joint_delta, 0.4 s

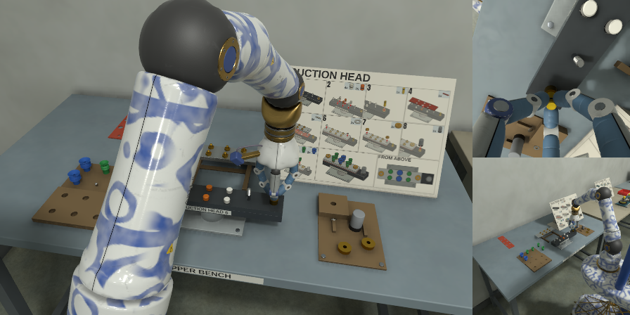R joints 30 26 2 100 -1 53 -18, 471 -227 952, 1 -2 -100, 99 -17 2, 7, tips 0 -11 146, 11 5 146, -10 5 146. Torso joints 515. Base. Camera -140 -131 1494, 81 -1 -59, -1 -100 1

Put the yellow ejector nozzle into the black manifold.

R500506500505500488500493t500509495i488493493m512493492 B500500500
